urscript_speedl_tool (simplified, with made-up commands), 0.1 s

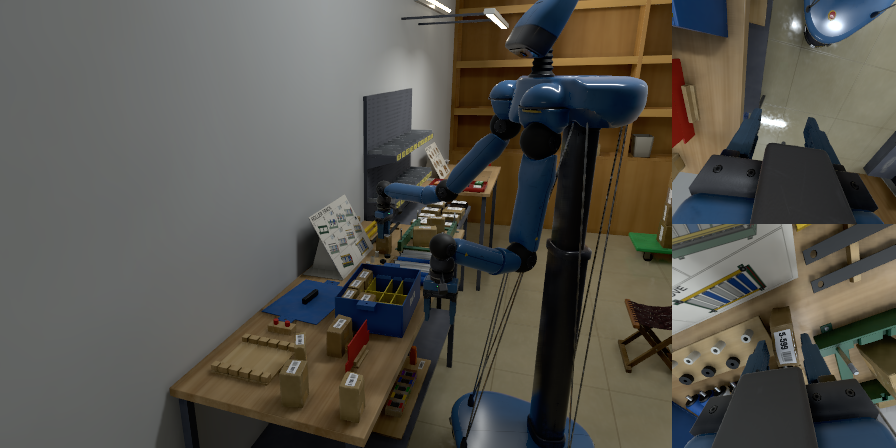R 211 754 2237, 0 100 0, 56 0 83, 47. L 291 707 1318, 0 100 0, 94 0 -34, 62. Base. Camera 1700, -1 30 95, 100 2 0

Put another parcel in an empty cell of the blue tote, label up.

right: speedl(in_tool([0.000, 0.000, 0.000, 0.00, 0.00, 0.00]), a=5)
right: rq_move(129)
left: speedl(in_tool([0.000, 0.000, 0.000, 0.00, 0.00, 0.00]), a=5)
left: rq_move(87)
set_base([0.000, 0.000, 0.00])
